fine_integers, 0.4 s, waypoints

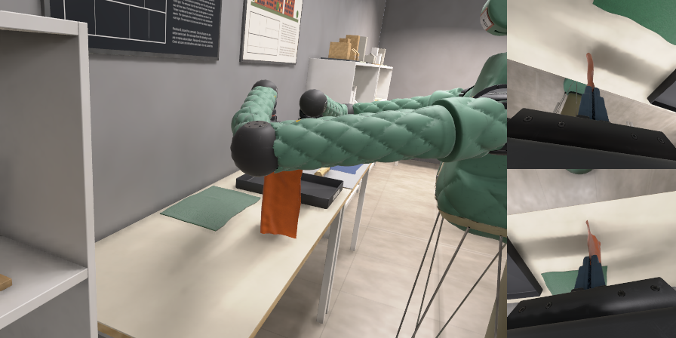R 604 23 288, 12 1 -99, -11 99 0, 2. L 707 34 303, -17 -2 -99, 13 -99 0, 2. Base. Camera 246 1229 618, 38 -88 -28, -91 -41 8
60417,2254,28829,-1625,30122,114,218,70742,3365,30338,31175,2000,-2620,183,0,0,0

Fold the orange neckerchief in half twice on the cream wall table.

60320,2465,29301,-38,30189,-4,0,70874,2551,30788,31255,377,-2678,0,-20,-1,1
